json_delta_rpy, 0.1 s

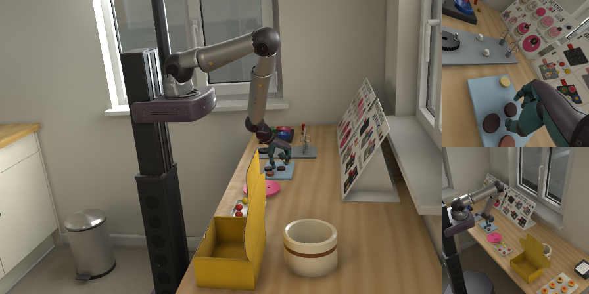R 391 162 39, 0 0 -100, 76 66 0, 27, tips 15 17 124, 15 76 125, 6 43 74, -10 40 66, -21 39 60. Base. Camera 692 -1523 719, -30 90 -32, 96 28 -10

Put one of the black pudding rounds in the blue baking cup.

{"arm": {"position": {"x": -13.1, "y": -1.3, "z": 3.6}}}
